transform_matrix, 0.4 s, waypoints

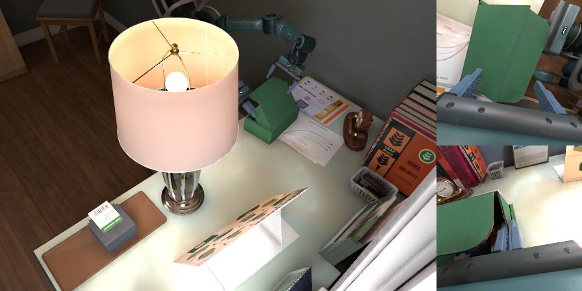R 520 -15 115, 90 1 -44, 0 -100 -1, 2. L 532 124 210, -25 -22 -94, -95 -12 28, 101. Base. Camera 1081 -970 1136, -41 52 -75, 75 66 5
right matrix: 0.443 0.003 0.897 0.520 -0.006 -1.000 0.006 -0.015 0.897 -0.008 -0.443 0.115; gripper: 0.002
left matrix: 0.173 -0.951 -0.254 0.532 -0.969 -0.119 -0.217 0.124 0.176 0.284 -0.942 0.210; gripper: 0.101
base: 0.000 0.000 0.000

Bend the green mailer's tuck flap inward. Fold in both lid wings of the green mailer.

right matrix: 0.440 0.002 0.898 0.520 -0.013 -1.000 0.009 -0.015 0.898 -0.016 -0.440 0.115; gripper: 0.020
left matrix: 0.088 -0.932 -0.351 0.526 -0.974 -0.006 -0.228 0.096 0.211 0.361 -0.908 0.171; gripper: 0.095
